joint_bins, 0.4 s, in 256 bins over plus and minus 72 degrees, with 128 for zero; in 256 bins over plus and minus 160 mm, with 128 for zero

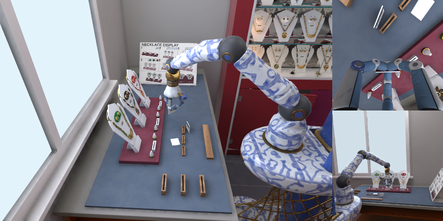R joints 7 46 -32 83 27 59 -58, 539 -248 964, 0 0 -100, 97 22 0, 1, tips 0 -8 132, 6 2 132, -9 6 133. Torso joints 584. Base. Camera 520 736 1602, 5 -83 -55, -100 -5 -1

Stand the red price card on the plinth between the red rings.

145 135 142 111 119 133 81 0 128 128 128 128 128 128 128 128 128 128 128 128 128
